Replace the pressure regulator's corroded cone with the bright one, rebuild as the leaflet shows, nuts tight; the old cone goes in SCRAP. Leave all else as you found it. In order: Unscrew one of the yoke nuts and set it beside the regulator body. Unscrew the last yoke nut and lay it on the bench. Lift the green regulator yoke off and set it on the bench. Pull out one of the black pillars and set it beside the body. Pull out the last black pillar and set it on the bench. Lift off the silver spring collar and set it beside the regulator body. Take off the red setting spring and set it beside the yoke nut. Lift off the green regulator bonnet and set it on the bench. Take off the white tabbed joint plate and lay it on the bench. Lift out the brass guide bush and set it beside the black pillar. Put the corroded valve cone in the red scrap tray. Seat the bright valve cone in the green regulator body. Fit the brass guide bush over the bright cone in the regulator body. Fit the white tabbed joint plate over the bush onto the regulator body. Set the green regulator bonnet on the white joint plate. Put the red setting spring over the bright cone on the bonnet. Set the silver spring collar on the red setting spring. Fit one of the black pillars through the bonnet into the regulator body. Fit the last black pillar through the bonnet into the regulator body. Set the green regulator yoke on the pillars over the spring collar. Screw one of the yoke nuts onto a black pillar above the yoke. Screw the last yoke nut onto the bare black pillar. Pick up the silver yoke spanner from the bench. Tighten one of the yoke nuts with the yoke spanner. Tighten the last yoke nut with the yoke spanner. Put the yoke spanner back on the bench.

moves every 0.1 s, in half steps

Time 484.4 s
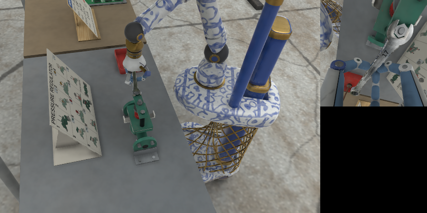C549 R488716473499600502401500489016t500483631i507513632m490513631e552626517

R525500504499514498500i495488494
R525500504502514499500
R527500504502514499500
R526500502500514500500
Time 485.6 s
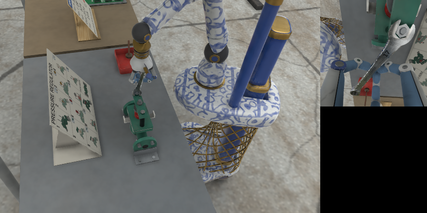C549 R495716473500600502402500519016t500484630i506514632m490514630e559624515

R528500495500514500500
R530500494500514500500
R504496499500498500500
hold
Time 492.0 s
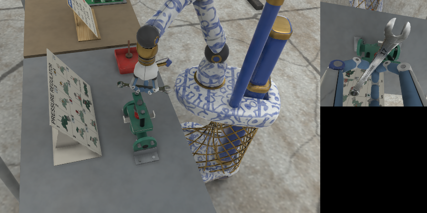C549 R500702446500600501494501400014t500481632i506510633m491510631e548628513

R509500451500430500500
R509500451498430501500
R507502451498430501500
R507502451500430500500
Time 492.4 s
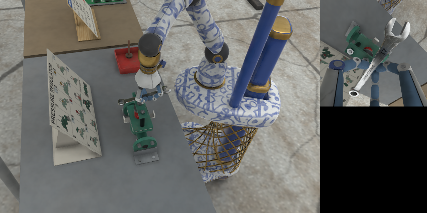C549 R502703436499600500545500411014t500481632i506510633m491510631e539633509

R508502449500430500500e456532475
R509502451500430500500m501496499e459534471
R509502451500430500500e465532470
R509502451500430500500e470530466
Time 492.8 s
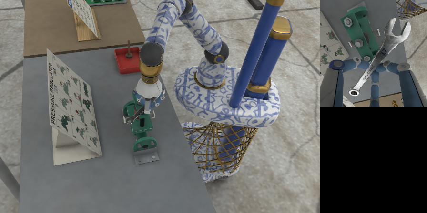C549 R503704425500600500584500445014t500481632i506510633m491510631e530640503

R509504451498430501500e473530463
R507504451498430501500e477532461
R507504451501430502500e478532459
R509504451501430502500e481532456
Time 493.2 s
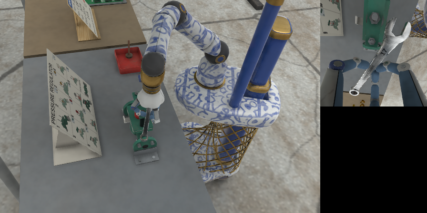C549 R505705414499600501600501494014t500481632i506510633m491510631e525647495

R509506451498430501500
R508508453498432501500
R507510458501436502500
R507510464501444502500
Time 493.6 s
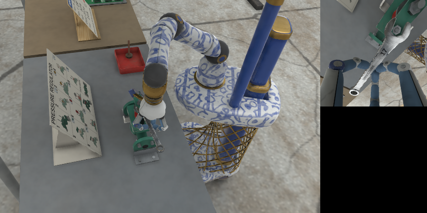C549 R507708405499600501591500542014t500481632i506510633m491510631e523653485

R504508475498460501500
R502508487498476501500
R501504496500488500500
R501500497500496500500
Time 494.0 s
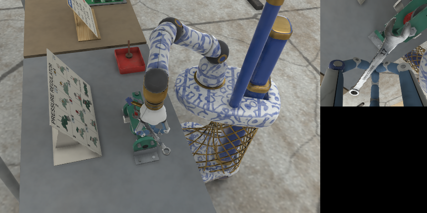C549 R507709402500600500583500556014t500481632i506510633m491510631e522656481

R500498500
hold
hold
hold
R508498506
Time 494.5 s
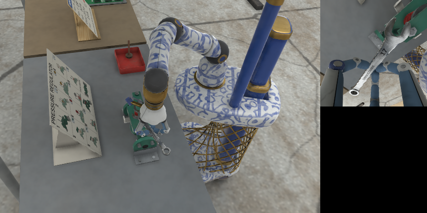C549 R507709402499600500583500556014t500481632i506510633m491510631e522656481

R519500513500498500500
R529502518497496499500
R535506522495496497500
R535510522497496497500
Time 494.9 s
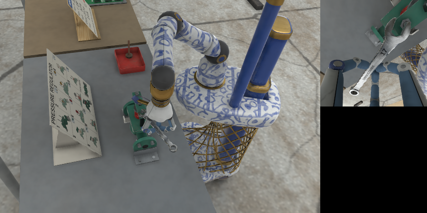C549 R513710406500600498581501558014t500481632i506510633m491510631e522653487

R530512520497496497500e492496528
R523518513i497494497m500496499
R514522510497498499500
R508520506
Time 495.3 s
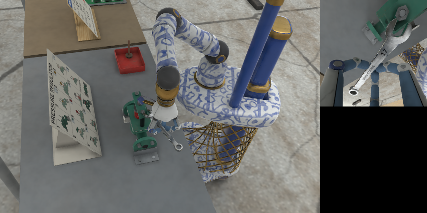C549 R518714408501600496580501560014t500481631i506510633m490510631e521652492

R503514503
R503508501
hold
hold
hold
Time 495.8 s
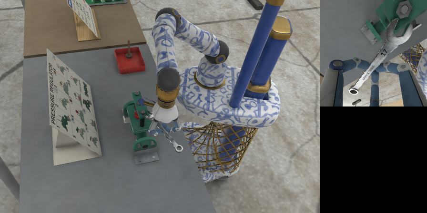C549 R518716408501600496580501560014t500481631i506510633m490510632e520653492

hold
hold
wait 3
R497500499
R496500499
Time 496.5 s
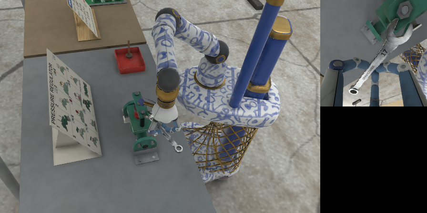C549 R518716408501600496580501560014t500481631i506510633m490510632e520653492

R492500503
R492500507
R492500507
R490498508
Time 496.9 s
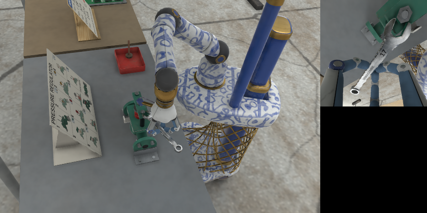C549 R517717409501600496580501560014t500481631i505510633m490510632e520653493

R489498510
R491498509
R502498499i500493498m503496498
hold
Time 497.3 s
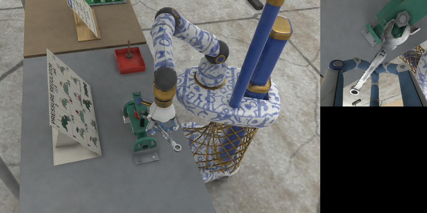C549 R516716409501600496580501560014t500481631i505510633m490510632e519653493

hold
hold
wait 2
R499500503
R497500505
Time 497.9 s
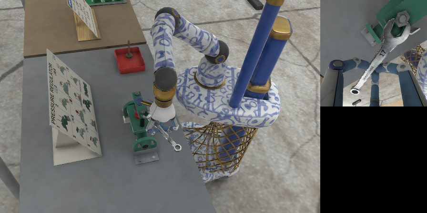C549 R516717410501600496580501560014t500481631i505510633m490510632e519653493

R496498506
R494498506
R494498506
R494498506
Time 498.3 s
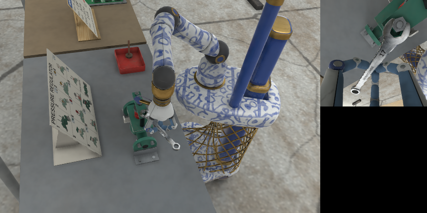C549 R514716411501600496580501560014t500481631i505510633m490510632e519653495

R494498506
R494500506
R494500506
hold
